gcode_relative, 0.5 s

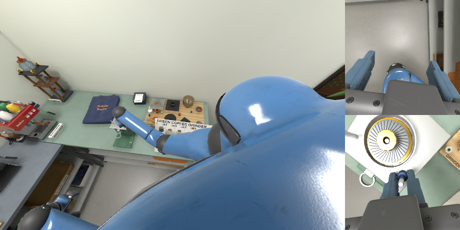R 637 -39 990, 30 3 -95, 9 -100 0, 19. L 375 387 1013, 29 18 -94, 50 -86 -1, 94. Base. Head -38 55. Camera 87 -44 1729, 45 -35 -82, -62 -79 0

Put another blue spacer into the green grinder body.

T1 G91 G1 X-0.8 Y-0.4 Z14.6 A0.3 B0.1 C0.2 S27.5
